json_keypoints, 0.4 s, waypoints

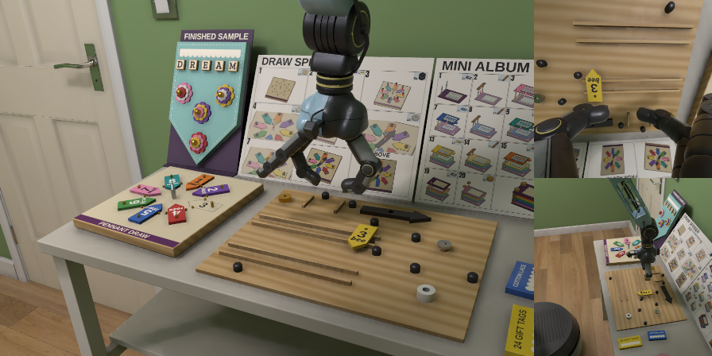R 675 -361 102, 1 7 -100, 18 98 7, 41, tips 0 -33 158, 30 125 157, 0 31 160, -30 124 157. Camera -135 -589 495, 84 36 -40, 36 -93 -8
{"arm": {"points": [673.6, -369.6, 222.0, 669.4, -391.0, 100.1, 680.5, -331.4, 104.4], "thumb": [0.0, -32.9, 157.9], "index": [30.3, 124.6, 157.2], "middle": [0.0, 31.1, 160.0], "ring": [-30.3, 124.4, 156.9]}}

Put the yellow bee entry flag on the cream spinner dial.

{"arm": {"points": [676.4, -434.8, 217.0, 673.7, -456.9, 95.3, 682.3, -396.9, 99.3], "thumb": [0.0, -32.8, 158.0], "index": [30.3, 124.7, 157.3], "middle": [0.0, 31.2, 160.0], "ring": [-30.3, 124.1, 157.2]}}
